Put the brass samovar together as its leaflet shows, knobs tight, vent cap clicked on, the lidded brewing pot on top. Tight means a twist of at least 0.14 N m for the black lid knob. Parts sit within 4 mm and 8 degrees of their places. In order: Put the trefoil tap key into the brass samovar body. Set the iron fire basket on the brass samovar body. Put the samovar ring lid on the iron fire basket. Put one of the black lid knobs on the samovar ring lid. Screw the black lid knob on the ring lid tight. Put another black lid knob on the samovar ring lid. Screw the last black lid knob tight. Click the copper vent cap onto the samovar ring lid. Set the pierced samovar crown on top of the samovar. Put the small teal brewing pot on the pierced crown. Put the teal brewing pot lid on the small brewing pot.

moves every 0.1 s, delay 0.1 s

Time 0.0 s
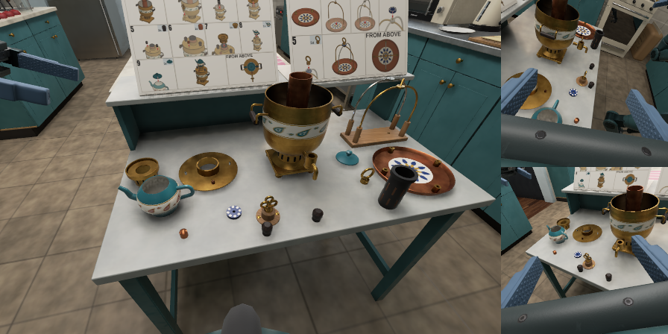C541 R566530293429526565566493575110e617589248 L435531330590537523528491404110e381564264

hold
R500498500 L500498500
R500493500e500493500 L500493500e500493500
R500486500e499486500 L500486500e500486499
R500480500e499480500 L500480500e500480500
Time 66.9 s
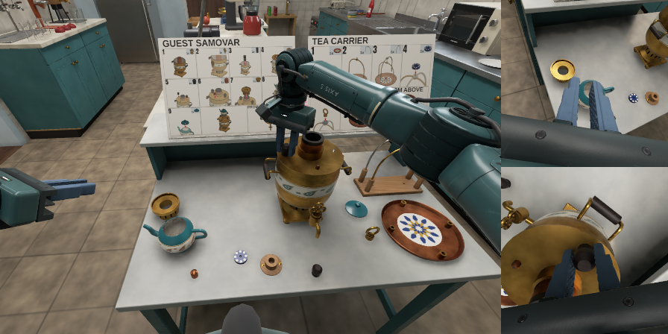C541 R524589369500600499426501567024e567544309 L427576322536557574590499456014e382585224

R500500500501555499500
R500500500501555499500
R500500500501555499500
R500500500501555500500
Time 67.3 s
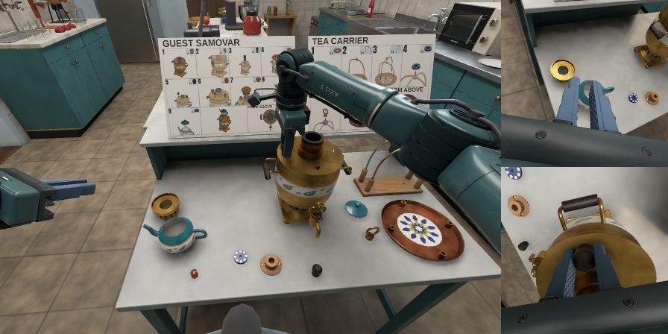C541 R524589369500600498499502600024e567544309 L427576322536557574590499456014e382585224

R500500500502555500500
R500500500502555499500
R500500500501555499500
R500500500501555499500e499507499
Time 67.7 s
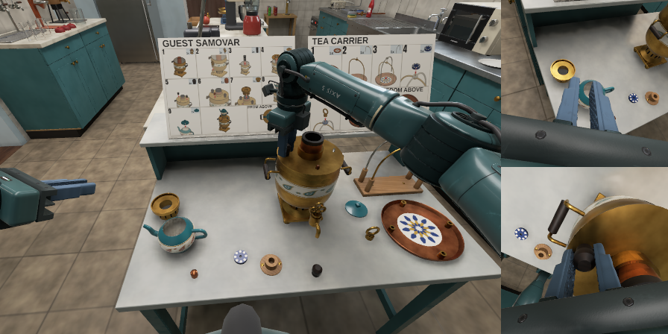C541 R524589369499600500573501568024e568545309 L427576322536557574590499456014e382585224

R500500500501555499500
R500500500501555499500
R500500500501556499500
R500500500501555499500
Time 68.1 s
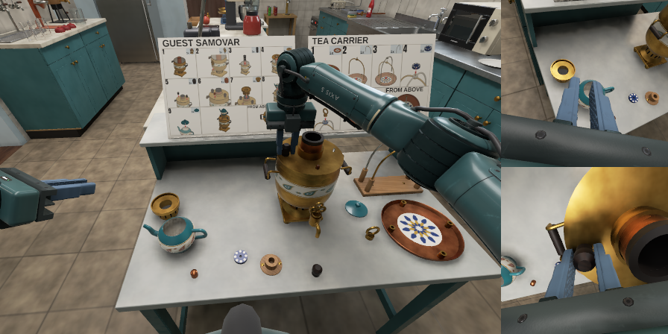C541 R524589369500600500600500493024e567547309 L427576322536557574590499456014e382585224

R500500500501555499500
R500500500501555499500
R500500500501555499500
R500500500501554499500
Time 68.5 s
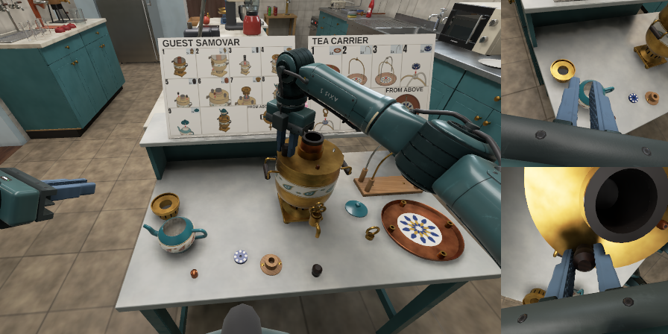C541 R524589369500600500562500422024e567548309 L427576322536557574590499456014e382585224

R500500500501555499500
R500500500501556500500
R500500500501555500500
R500500500501551499510
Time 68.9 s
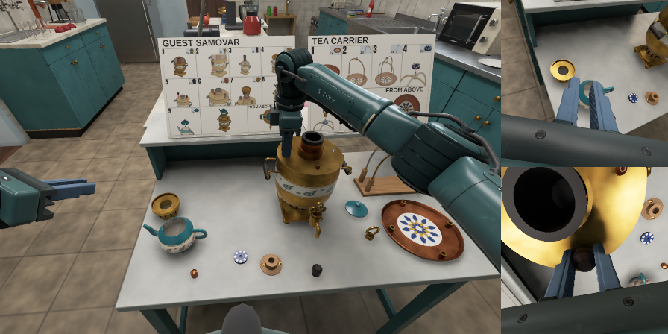C541 R524589369501600500485500401024e566549309 L427576322536557574590499456014e382585224

R500500500501532499506
R500500500501512500500
hold
hold
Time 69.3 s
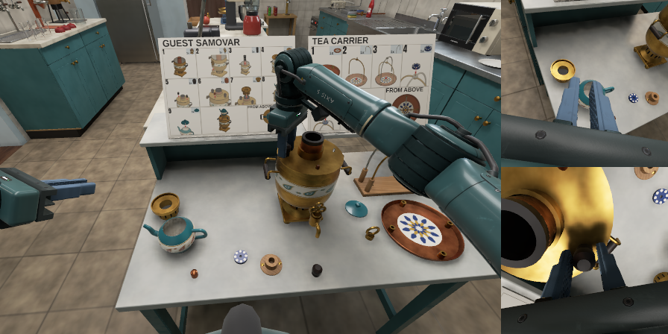C541 R524589369502600500440501420030e565550309 L427576322536557574590499456014e382585224

hold
R500500500499478500500
R500500500499457500500
R500500500499449500500
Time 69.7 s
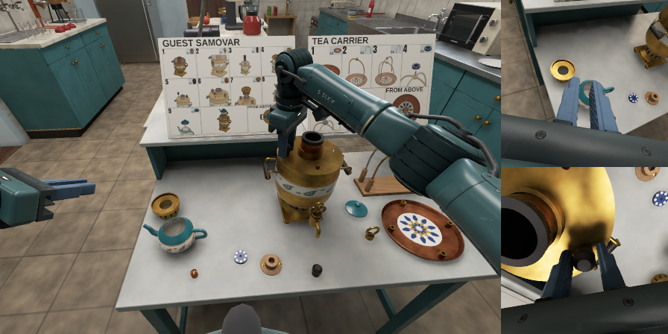C541 R524589369501600500451500413030e565550309 L427576322536557574590499456014e382585224

R500500500499448501500
R500499500499449501500
R500499501500449501500
R500500500500449500500
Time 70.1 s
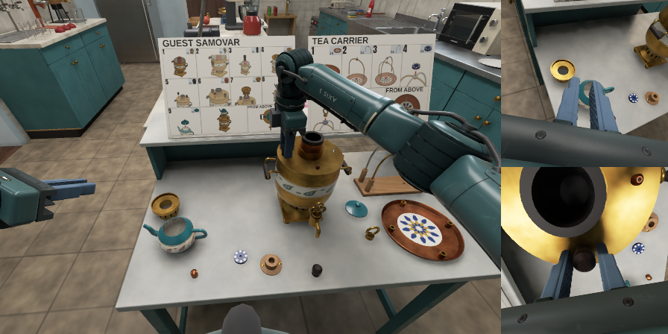C541 R524589369501600500525500403030e567548309 L427576322536557574590499456014e382585224

R500500500499449500500
R500500500499449500500
R500500500499448501500
R500500500499448501500
